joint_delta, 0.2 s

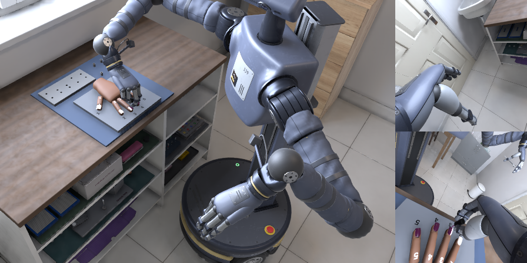R joints 96 52 -109 97 139 -68 -92, 449 -169 77, -3 14 -99, -49 86 13, 6, tips 14 36 125, 24 57 125, 6 57 126, -10 43 56, -22 42 51. L joints -27 67 68 127 83 -97 16, 351 458 232, 0 0 -100, -100 0 0, 96, tips 15 12 123, 21 -106 124, 4 -106 125, -13 -107 122, -28 -104 102. Torso joints 577. Base. Camera 622 866 1032, -27 -63 -73, -95 31 8

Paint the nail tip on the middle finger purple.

R505503508481506476493494t502510497i499493497m500495499r500500500l501500500 B500500500
